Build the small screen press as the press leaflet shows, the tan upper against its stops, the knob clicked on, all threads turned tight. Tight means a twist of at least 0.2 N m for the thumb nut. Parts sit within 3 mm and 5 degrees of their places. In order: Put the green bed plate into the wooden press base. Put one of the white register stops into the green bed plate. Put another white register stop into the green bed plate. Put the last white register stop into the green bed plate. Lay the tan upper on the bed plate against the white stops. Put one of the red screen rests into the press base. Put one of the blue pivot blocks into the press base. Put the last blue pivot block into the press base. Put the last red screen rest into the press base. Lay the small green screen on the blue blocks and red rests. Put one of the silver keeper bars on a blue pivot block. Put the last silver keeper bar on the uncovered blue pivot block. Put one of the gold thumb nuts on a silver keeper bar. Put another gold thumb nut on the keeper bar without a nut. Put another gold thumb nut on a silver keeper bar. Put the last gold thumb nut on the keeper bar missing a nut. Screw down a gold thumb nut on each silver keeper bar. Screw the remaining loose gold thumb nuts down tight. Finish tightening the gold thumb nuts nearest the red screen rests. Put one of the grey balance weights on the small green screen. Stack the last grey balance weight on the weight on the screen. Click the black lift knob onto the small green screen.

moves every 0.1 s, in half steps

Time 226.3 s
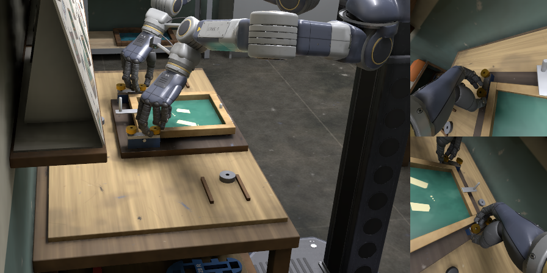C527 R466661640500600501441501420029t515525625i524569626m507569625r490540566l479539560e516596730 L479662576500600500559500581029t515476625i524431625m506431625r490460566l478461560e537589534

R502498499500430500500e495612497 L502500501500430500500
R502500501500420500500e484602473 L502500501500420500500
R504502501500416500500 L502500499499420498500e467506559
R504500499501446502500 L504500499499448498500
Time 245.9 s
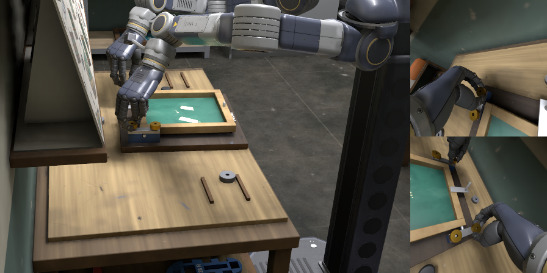C527 R455662645500600500440500420015t513530624i525561625m506561625r490540559l479540554e517629725 L466661580500600500560500580016t515470624i524439625m506439625r490460559l479460553e531589544

R503498497500540500500e503534482 L502498499502528499500i497514495l500499498
R503498497500572500500e502550470 L502498499500552500500t502474490m499513494
R503496497500556500500t507531487r500501498l500501499 L502498499500564500500t503473490r500499499l500499499
R503496497500522500500 L502498499500564500500i498515495l500499499
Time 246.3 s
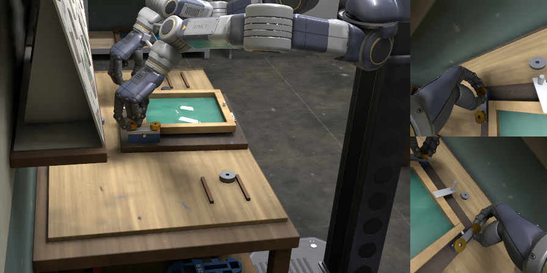C527 R456662645500600500415500447016t514530624i524561626m506560625r490541557l479540552e518636722 L466661580500600500586500552016t515470624i524438625m506440625r490459557l478458551e536586537

L502498499501542502500t503472489i498515494r500499499
Rt507531487r499501499l500501499 L502498499501516502500m499513493r500499499
Lt503471488i497515494m499514493r499499499
Lt503470488
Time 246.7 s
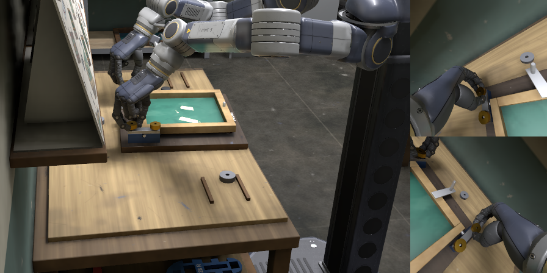C527 R456662645500600500415500448016t514530624i524562626m506560625r490542556l478541551e518636722 L466661580500600500592500540015t515470624i525439625m505440625r490458556l478458551e540587532

R503498497500504500500 L502498499500504500500i496515494
R503498497500540500500e491512476 L502498499500536500500e519500478
R503498497502580499500 L502498499502572499500e538500458
R503498495502590499500 L503498497502582499500e538504460
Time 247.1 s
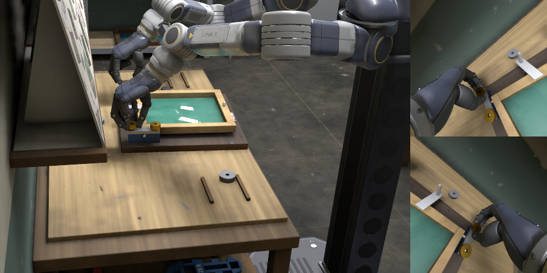C527 R456662645500600500401500484016t514530624i524562626m506560625r490542556l478541551e516637717 L466661580501600500600499505015t516470624i523439625m504440625r489458556l478458551e544587528

R503498495500582500500 L504500499500574500500
R503498497500574500500 L502498499501568502500
R501498498502572499500 L502498499501568502500
R501498498502574499500 L502498499500568500500
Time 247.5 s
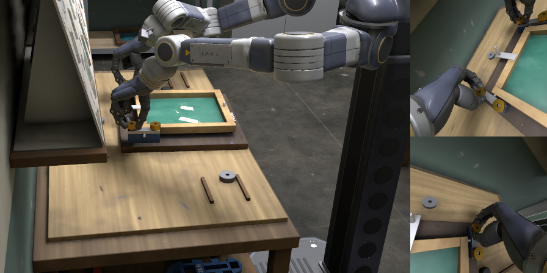C527 R456662645500600500408500540016t514530624i524561626m506560625r490542556l478541551e509637705 L466661580500600500589500455015t516470624i523438625m504440625r489458556l478458551e550594521

R501498498500574500500e473488429 L502498499500568500500t501471488i498517494m501513494r500499500e498586494
R501498496500572500500e465452445 L502498499501568502500e490598507
R501498496502572499500e456400465 L502498501501566502500e479592523
R501498498502570499500e459378466 L502498501498566501500e469570538
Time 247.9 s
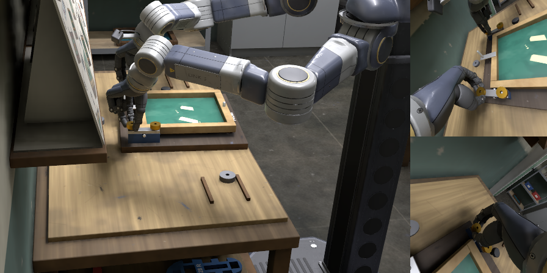C527 R456662645499600501442499582016t513530624i524562626m506561625r490542556l478541551e502626694 L465661580500600501556501417015t515470624i525439625m506440625r490457556l478458551e548613522

R500498500500564500500t509531488i497482493r500501500e475398464 L502498501498560501500
R500496500499540498500e487442470 L504498501500536500500
hold
hold
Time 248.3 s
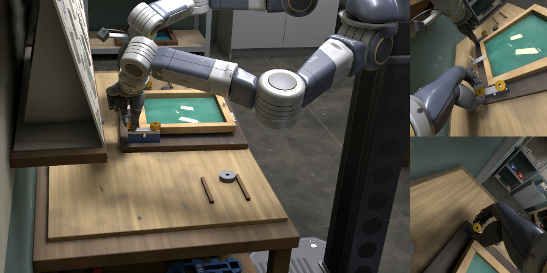C527 R456662645500600501463499593016t515530624i524561626m506560625r490543556l478541551e499612690 L466661580500600501537501407015t514469624i525439625m506439626r490457556l478458551e544618526

hold
R499498498t505523492i497487495m499491496 L502498499t502479493i497512496m500510496
R499498498498498501500t502507498i499496499m500497499e500490500 L502498499498496501500t501494499i499503499m500503499
R499498498500490500500t500499500i500501500m500501500e499480504 L502498499498490501500t500501500i500499500m500499500
R499498498500480500500t500498500i501502500m501502500e499472511 L502500499500480500500t500502500i500498500m500498500
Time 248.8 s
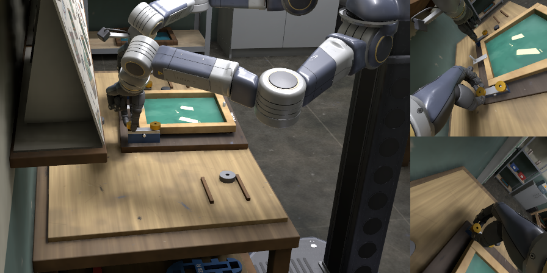C527 R456662645500600501460499592018t514529624i524563626m506561625r490543556l478541551e499610690 L466661580500600500540500408018t514471625i525438626m506438626r490457556l478458551e544617526

R499496498500454500500t500497500i500503500m500503500e502460535 L501500498500454500500t500503500i500497500m500497500
R500498500499428498500t501496500i500504500m500504500 L501498498498428501500t501504500i500495500m500495500
R502498501499418498500t501496500i500505500m500506500r500499502l501498503e516478568 L502498499500418500500t501504500i499494500m500494500r500500503l500500503
R504498501500420500500t501498500m500506500r500498506l501498505 L503498503500420500500t501502500i499495499m500496499r500502506l501502505e513472486
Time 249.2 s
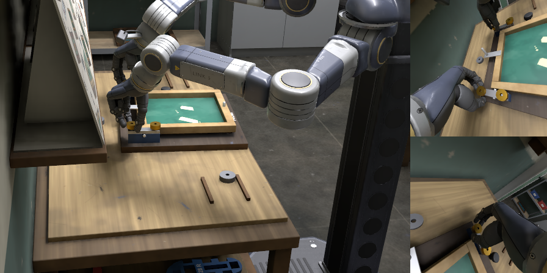C527 R456661644500600500423500564027t515525625i524567626m506567625r490542556l478541552e501604702 L465661579500600500577500436027t514475624i525433626m506433626r490457557l478458552e550614520

R503498503500422500500m500502500r500499504l500499504 L503498503500422500500i499498500r500501504l501503506
R501500502500420500500l500500502 L501500502500420500500r500502505l500501503
R500498500498420501500t500501500i499500500r500498503l500500502 L501498502500418500500i500501500m501500500r500501504l500500502
R502498501498418501500r500498504e537510569 L502498501500414500500r500502503l500500502
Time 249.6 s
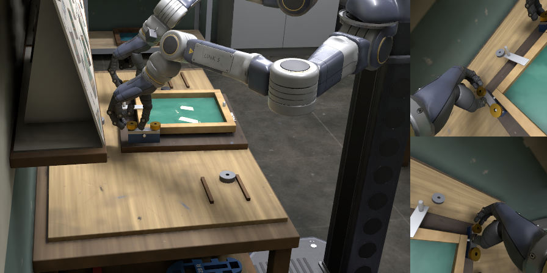C527 R456662644500600501400500508030t515524624i524569626m506569625r490541561l478540556e507604717 L466661580500600500600499491030t515476624i524430626m506431625r490459563l478460557e548609521

R502498501500412500500 L502498501500410500500r500500502
R501498502499412498500r500500502l500500502e535510550 L500498500501410502500r500500502e447488553
R501498502498418499500 L500500500500416500500l501500501
R500498500498424501500r500501501 L502498499499422498500
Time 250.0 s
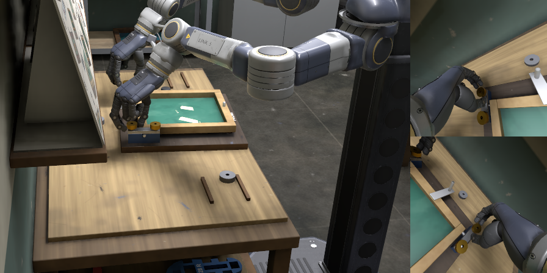C527 R456661645500600501416501446029t515525624i523569626m506569625r490539565l478539558e514606729 L465661580499600501584500554029t515476624i524431625m507431625r490460566l478460559e537606531

R500498500498426501500r500501501l501500501 L504500499499424498500e456504563
R500498500500424500500 L504500499499424498500
R502500499500424500500 L504500501499422498500l500501500
R504500499500416500500 L502502501499416498500e464508577
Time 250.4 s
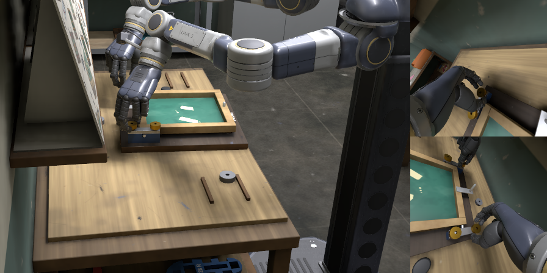C527 R456661645500600501458500409029t515525624i523569626m506569625r490540566l479539559e515614728 L465661580500600501541500591029t515476624i524431625m507431625r490460566l479461559e529608545

R502500499500410500500 L502500499500412500500
R503498497500436500500e473510456 L504498499500438500500
R503498497500474500500 L506500500499476498500
hold
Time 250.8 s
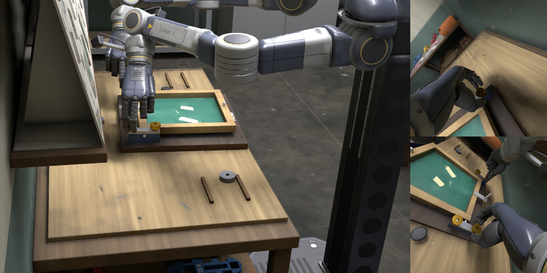C527 R455662645500600500502500400029t515525624i523569626m506569625r490540566l479539559e510617720 L465661580500600500497500600029t515476624i524431625m507431625r490460566l478461559e524609556

L504498499500500500500
hold
R502500499500500500500
hold
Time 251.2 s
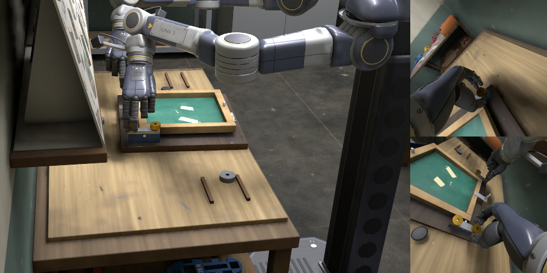C527 R456662645500600500503500400029t515525624i523569626m506569625r490540566l479539559e510617720 L466661580500600500497500600029t515476624i524431625m507431625r490460566l478461559e524609557

Rt500505500i500494500m500495500 Lt500495500i500505500m500505500
L502500499501502502500
R502498499500502500500t500505500i500493500m500495500 L502500499501504502500t500495500i500505500m500505500
R502498499500504500500t500499500i500493500m500495500 L501500498500504500500t501500500i500505500m500505500
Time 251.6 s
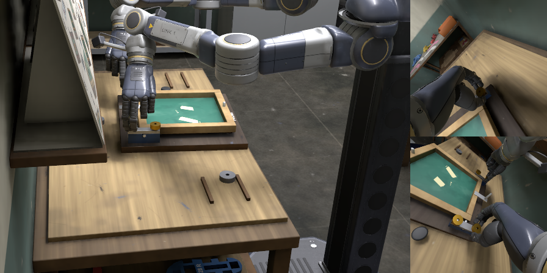C527 R456661645500600500502500400021t515528625i523564626m506564625r490540566l479539559e510617720 L465661580500600500499500600021t515472625i524436625m507436625r490460566l478461559e524609556

R502500499501508502500t500499500i500498500m500495500 L503500497500508500500i500505500m500502500
R502500499501518502500t501510497i499494498m500496498 L504498499500516500500i500505500m500499500
R502500501500532500500t502523493i498490496m500493496r500500497l500500498e512492521 L502500499500530500500t501489498i499503499m499504499r500500499
R501500502500550500500t504533487i498485494m499488493 L502500499500550500500t501477493i498508497m499510496r500500497l501499498
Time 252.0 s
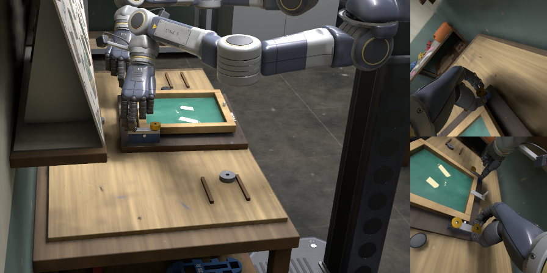C527 R456662645500600500488500401018t515529624i524561626m506562625r490540565l479539559e512616724 L465661580500600500512500599020t516473625i524439626m506437625r490460566l478461559e525609553

R500498500500564500500m499487494r500500497l501500497 L502498499500566500500t501477493i498509496e520488448
R502498499500570500500i497484494r500500497 L502498499501570502500t500479493i498510496r500500497l501499497
R501498498500558500500i496483494r500500497l501501498 L501498498501558502500t500479493i498511496m500509496r500500497
R501498498498530501500r500500497l500500498 L501498498500530500500r500500497l500500498
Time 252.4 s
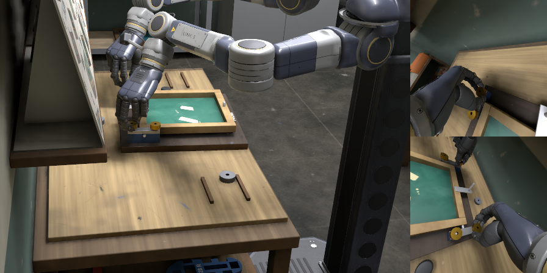C527 R456662645500600500444500417015t515531624i524561626m506561624r490540561l479540556e516611730 L466661580500600500557500582017t516471624i523438625m506439625r490460562l479460556e531607541

R501498498498510501500t504527489i497485494m500489495r500500497l500500498 L502498499500508500500t501476491i498513495m500510495r500500497l500500498
Rt504530488i497484494m500488495l500500498 L502498499r500500497l500500498
Rr500501497l500501498 Lt500479493i499511496m499509496l500499498
R501498498502510499500l500501498e494484495 L501498498500514500500r500499497l500499498
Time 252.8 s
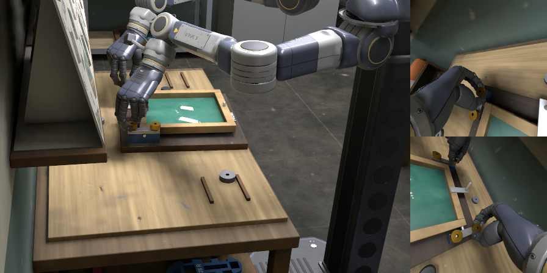C527 R456662645500600500440499420015t515530624i525561626m506561625r490540558l479540553e516611730 L466662580500600500560500580017t516471624i523438625m506439625r490460559l478460553e531607540

R502498499502540499500e495478497 L501498498500546500500l500499498e525494464
R502498499500566500500 L501498498500574500500
R502498499500578500500t505530487i496484493r499501499l500501499 L501498498500586500500t501477492i498512496m500510496r500499499l500499499e553498432
R501498498500582500500 L501498498501592502500t501474490i498514495m500511495
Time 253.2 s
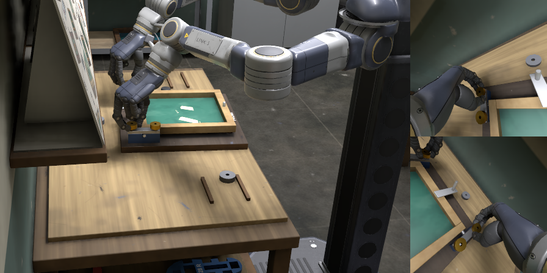C527 R456662645500600500413500451015t514531624i524561626m506561625r490541557l478541552e514605728 L465661580500600500590500543017t515471624i524438625m506439625r490459557l478459552e539606530

R501498498500580500500 L501498498501592502500t502470488i497515494m500513494r500499499e551498448
R502498499500574500500t505530488r500502499 L501498498500584500500r500499499e544494458
R500498500500570500500 L502498499502578499500
R500498500500570500500 L502498499502578499500r499499499
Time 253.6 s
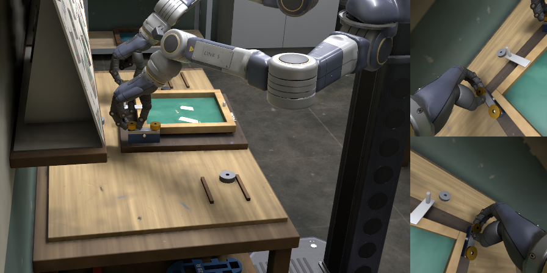C527 R456662645500600500400500506016t515531624i524561625m506561625r490543556l478542551e508604719 L466662580500600500598499480016t515470624i523438625m506439625r490458556l478458551e549607520

R500498500502570499500e466498435 L502498499502578501500e512530492
R500498500502568499500 L502498499501578502500
R502498499500554500500 L500498500500580500500
R502498501500526500500 L500498500502584499500
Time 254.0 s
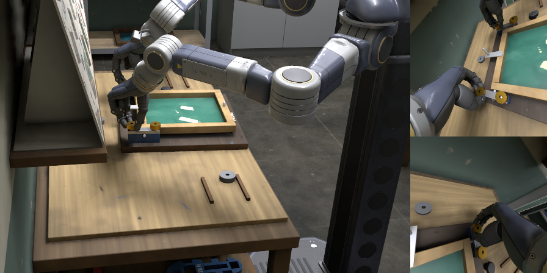C527 R456662645499600500414499551016t514531624i524561625m506561625r490543555l478542551e502604706 L465662580500600499570500429016t515470624i523438625m506439625r489457556l478458551e549614521

L502498499502582499500
Rt505528489i498484494m500489495 L502496501502554501500t501472489i498516494
Rt505522493i498487496m500492497
Rt505525491i497486495m500490496 L502498501500504500500
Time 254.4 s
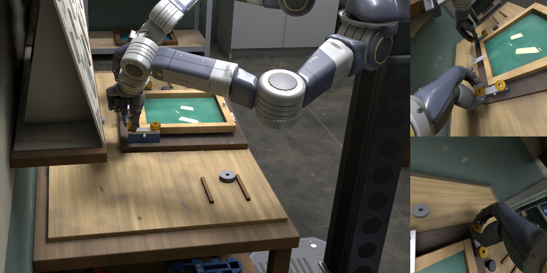C527 R456662645499600500415499553016t515530624i525561625m506561625r490543555l478542551e502604705 L465662580499600501537501407016t515470624i524438625m506439625r489457556l478458551e544618526

Rt505528489i496484494m500489495 Lt500478493i497513496m499510496
Rt504522492i497487495m500491496 Lt500481493i497512496m499509496
hold
R500498500 Lt500478493m500510496
Lt500480493m500509496
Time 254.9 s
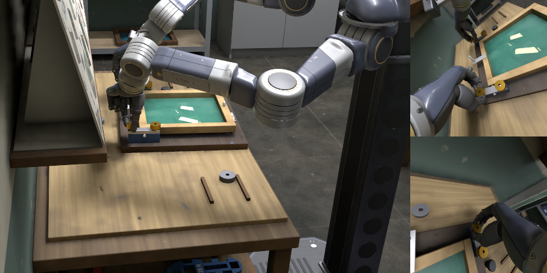C527 R456662645500600500415499553016t515530624i524561626m506561625r490543555l478542551e502604705 L466662580499600500536501407017t514470624i523438625m506439625r489457556l478458551e544618526

Rt504524492i498486495
Rt504527490i498485494m500490495
Rt505530488i497483494m500488494
Rt505531487
R500498500500516500500
R500498500500550500500i497483493e485502454
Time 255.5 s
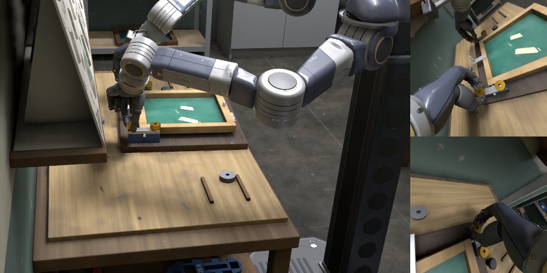C527 R456662645500600500421500561016t515530624i524561626m507561625r490543555l478542551e501605704 L466662580499600500536501407017t514470624i523438625m506439625r489457556l478458551e544618526

R500500500500574500500e482502432
R500500500500582500500e485484425 Le497500503
R502498501500568500500e490474438
R502498501500536500500
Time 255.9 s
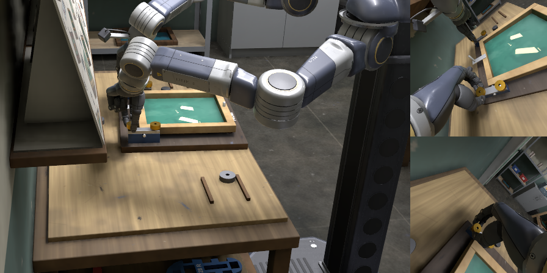C527 R456662645500600500462500592015t514530624i525560625m507561625r490543555l478542551e499602690 L466662580500600501536501407017t514470624i523438625m506439625r489457556l478458551e543618527

R501498502500510500500 Lt501477492i498513495m500510495
Rt507528489i496485494m499489495 Lt501474491i498515495m500512495
Rt507527489i496486494 Lt501475491i498514495m500511495
Rt504515496i497492498m499494498e501490498 Lt500486496i499508497m500506497
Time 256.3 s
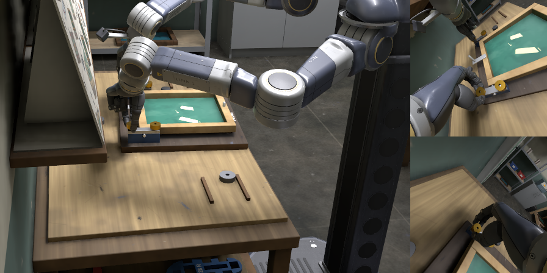C527 R456662645500600500463500593016t515530624i525560625m506561625r490543555l478542551e498602689 L465662580499600500536501407016t514470624i524438625m507439625r489457556l478458551e544618526

Rt500502500i500499500m500499500 L502498499500498500500t500499500i500501500m499501500
R500498500501494502500t499499500i501501500m501501500e499490496 L502498499500494500500t500501500i500498500m499499500
R500500500500488500500t499498500i501502500m501503500e501484502 L500498500500488500500t500503500i499497500m500498500
R502500501500470500500t500497499i500503499m501504499 L502500499500470500500t500503500i499497500m500497500
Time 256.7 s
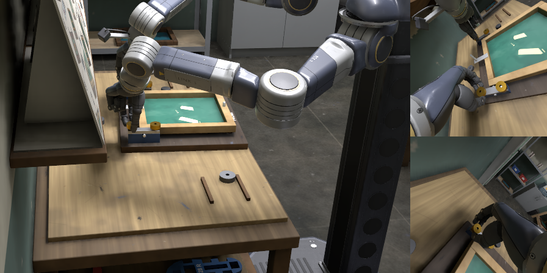C527 R456662645500600500456500590021t514527625i526562626m507564625r490543555l478542551e499598690 L465662580500600500544501410022t514473624i523435625m506437625r489457556l478458551e544618526

R502500501500442500500t501495500i500507500m500506500r500499502l500499501e508480543 L502500499499442498500t500503500i500496500m500496500
R502498501500422500500t501497500i499506500m500505500r500498504l500498504 L502496501500424500500
R502498501500418500500t501499500m499502500r500497505l501497504 L503496503501420502500i500499500
R502498501498420501500i498501500r500499506l501499505 L503498503500420500500i500499500m500498500r500501504l501502502e507478490
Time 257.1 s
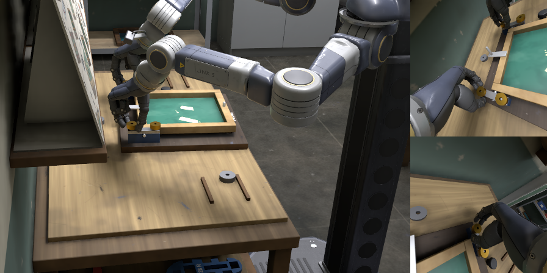C527 R456662645500600501415500552030t515524624i525569625m506569625r490540560l478539555e501595702 L465661580500600500585500447027t514475624i523432625m506433625r489457556l478458551e550614520

R501498502498420501500 L502500501500420500500t501500500r500501503l500501503
R500498500500418500500r500500504l500500503 L501500502500420500500r500502506l501502505
R502498499500418500500e535500569 L501498502500418500500r500501504l500501504
R502500501498418501500r500500502l500500502 L500498500500418500500
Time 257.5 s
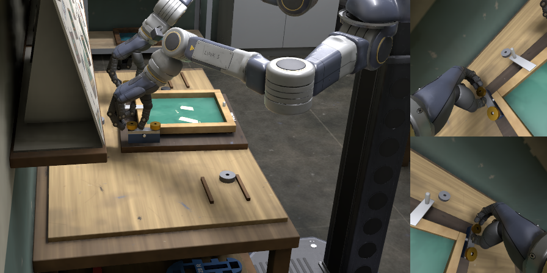C527 R456662645500600501400500492029t515524624i524569625m506569625r490540565l478539558e508594718 L465662580500600500600500505028t515475624i524432625m506432625r490459562l478460556e547609522

R502500501498418499500e535510556 L502498499500418500500r500500502l500500502e455488544
R502500501499420498500r500500501 L502498499500420500500r500500502l501500502
R500498500498426501500 L500498500500426500500
R500498500498430501500 L502500501500430500500r500500502l501500501e457498554
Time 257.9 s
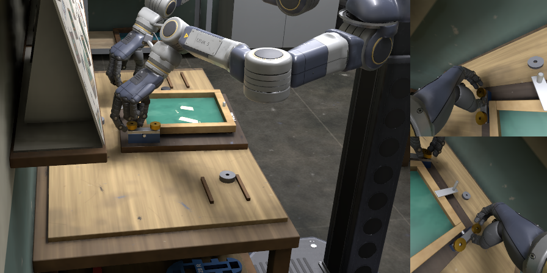C527 R456662645500600500421500438029t515524624i524569625m506569625r490540566l478539559e514598728 L465661580499600500581500559029t515475624i524432625m506432625r490459564l478461558e537608531

R500498500500432500500 L504500501500430500500l501500501
R502498499500428500500 L502500499500428500500
R502498499498426501500e491584484 L502500499501428498500r500500501e461504566
R504498499498444501500e490572480 L502500499501420498500
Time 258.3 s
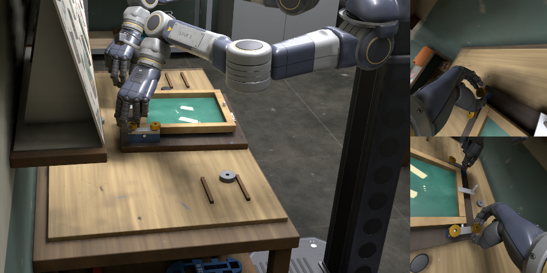C527 R455662645500600499463500407029t515524624i524569625m506569625r490540566l478539559e515610728 L465661580500600501538499593029t515475624i524432625m506432625r490459566l479461559e529608544

R504500499500474500500 L502498499500408500500
L504498501500428500500
L506500500499468498500
hold
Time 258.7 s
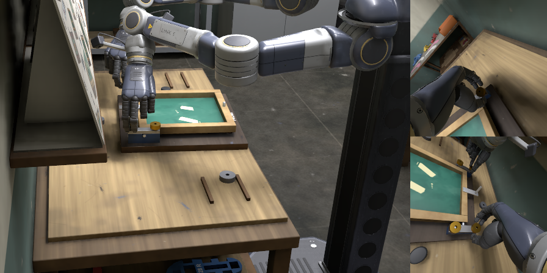C527 R455662645500600500469500405029t515524624i524569625m506569625r490540566l478539559e514614727 L465661580500600500497500600029t515475624i524432625m506432625r490459566l479461559e524610557

hold
hold
hold
R504500499501502502500t500504500i500495500m500496500 L502498499499502502500t500495500i500505500m500505500
R504500499501504502500
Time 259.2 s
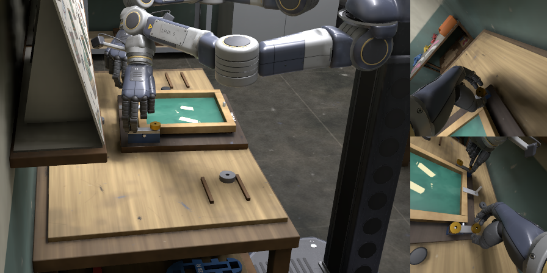C527 R456662645500600500468500405028t515525624i524568626m506568625r490540566l478539559e514614727 L465661580500600500498500600027t515474624i524433626m506433625r490459566l479461559e524610556

Rt500504501i500494500m500496501 L503498497500504500500t500495500i500505500m500505500
R504498499500506500500t500504501i500494500m500496501 L503500497500506500500t500501500i500505500m500505500
R504498499500514500500t500502500i500499500m500495500 L504500499500514500500t500501500i500505500m501500500
R502498499500526500500t500500499m500494499 L504500499500526500500i500506500
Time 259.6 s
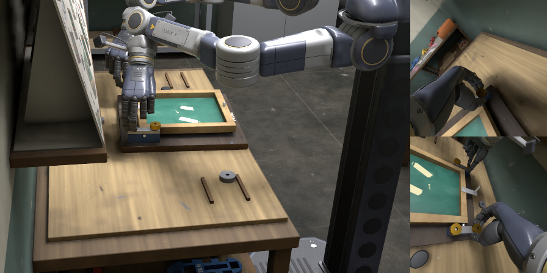C527 R456662645500600500462500407020t514528625i524563626m506563626r490540566l478539559e515614728 L465661580499600500504500600020t515473625i524439626m506437626r490459566l479461559e525610555

R502500499500546500500t502514496i499493497m500495497r500500499l501500499 L502500499500546500500t500492499i500503499m500504499e511488466
R502500499500562500500t503523493i498487496m500492496r500500497l501500497 L502498499500562500500t501482495i499507497m499509497r500500497l500500498
R504498499500568500500t504528490i498485495m499491495 L504498499500568500500t501484495
R504498499500564500500t504525492i498486496r500500497l501500497 L504498499500564500500t501482495i498508497m500508497r500500497l501500497
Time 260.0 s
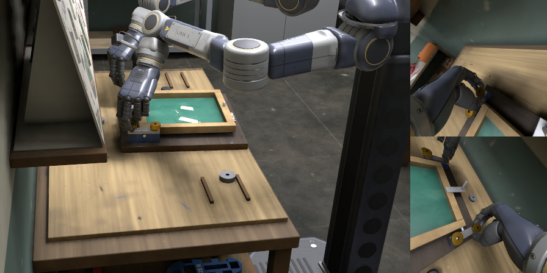C527 R456662645500600500428500431016t513531624i524562625m506561625r490540563l479539557e516607730 L465662580500600500545500589017t516471624i524439626m506438626r490459564l479461558e529608545

R501496498500540500500t505525491i497485495m499490496r500500497l501500498 L503498497500540500500t500480493i498510496m500510495r500500497
R501496498500516500500t506523492i497486495m500491496l500500498 Lt500478493i498512496m500511495l501499498
Rt507523492i497488495r500500497l500500498 Lt500475491i498513495m499512494r500500497l500500498
Rt507526491i497486495m500491496l500500498 Lt500472489i497514495m499514494l500500498
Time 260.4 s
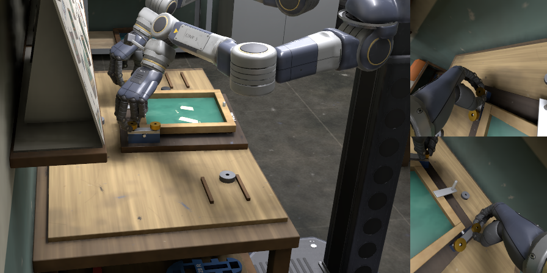C527 R456662645500600500416500445016t512531624i524562625m506561625r490540560l479540554e515604729 L465662580500600500560500580016t517470624i524440625m507439625r490459561l479460555e531608540

Rt508529489i497484494m500489495r500501497l500501498 Lt499479493i497510496m499510496r500499497l500500498
Rt508532487i497483494m500488495l500501498 Lt499477492i497512496m499511495l500499498
R504498499500520500500r500501498e493514492 L503498497500522500500t500472489i498514495m499514494r500499497l500499498e513492480
R504498499500558500500t509532487r500501498l500501499e482544474 L503498497500564500500t501471488i498515494m499515493r500499498l500499498
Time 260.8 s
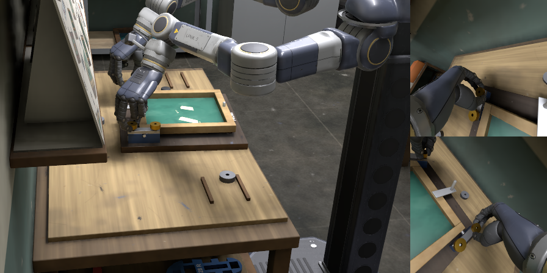C527 R456662645500600500413500450015t513531624i524562626m506561625r490541557l479540552e514605729 L465662580500600500565500576016t516470624i524440625m506438625r490459558l478459552e532608539

R503498497501570502500t508531487i497482493m499488494l500501499 L503498497500594500500t501471488
R503498497501542502500 L503498497500604500500r500499499l500499499e560504428
Rr499502499 L503498497500602500500t500471488e557496440
Re496506495 L503498497500594500500e553496451
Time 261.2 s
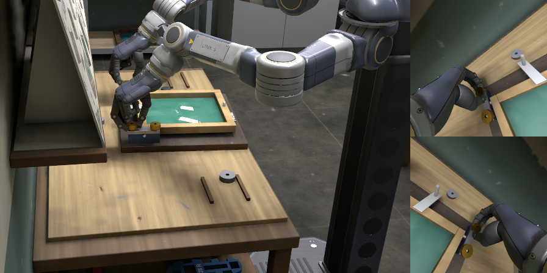C527 R456662645500600500402500480015t513531624i525562626m506561625r490542556l478541551e511610724 L465662580501600499599500512015t516470624i524440625m505439625r490458556l478458551e544607524

L503498495501586502500
L501496496501580502500
Rt509528489m499489495 L501498496502578499500
Rt508524491i496485494m500491496 L501498496502578499500
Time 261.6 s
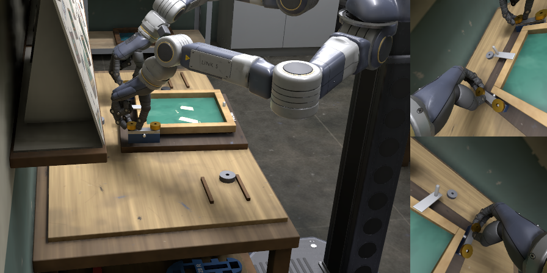C527 R456662645500600500402500480015t513531624i525562626m506561625r490543556l478542551e511610724 L466662580500600499588499452015t516470624i524440625m505438625r490458556l478458551e550611520

Rt509527490i496484494m500490496 L499496496501580502500e484532517
Rt509530488i496482493m500489495 L499496496501584502500
Rt508531486m499488494 L499496496500582500500
Ri496481492 L499496498502554499500
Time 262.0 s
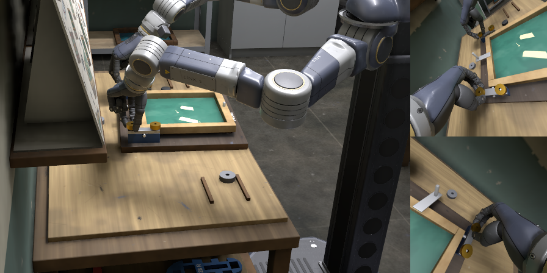C527 R456662645500600501402500480015t514531624i525562626m506560625r490543556l478542551e511610724 L466662580500600499544499410015t516470624i524440625m505438625r490458556l478458551e545617525

Lt499472488
Rt508531487m500489495
hold
R503498497500508500500
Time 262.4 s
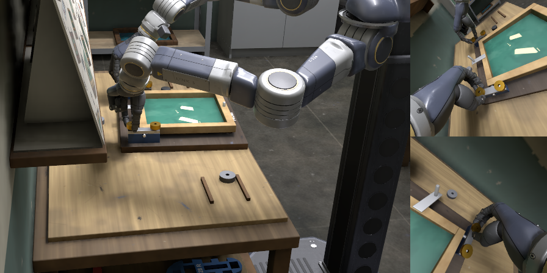C527 R456662645500600501402500480015t514531624i525562626m506560625r490543556l478542551e511610724 L466662580500600500536500407015t515470624i524440625m505438625r490458556l478458551e544618526

R503498497500546500500
R503498497500588500500e459500429
R503498497500608500500e451498404 Le497504505
R501498498501610502500
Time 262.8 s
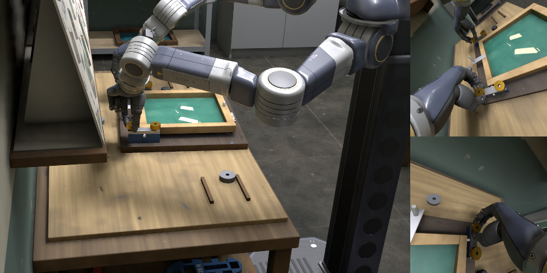C527 R456662645500600500406500534015t515531624i525562625m506560625r490543556l478542551e504610712 L466662580500600500536500407015t515470624i524440625m505439625r490458556l478458551e544618527

R501498498501610502500e465508394
R501500498502604499500e474482403
R501498498502566499500e484472436
Le497502503
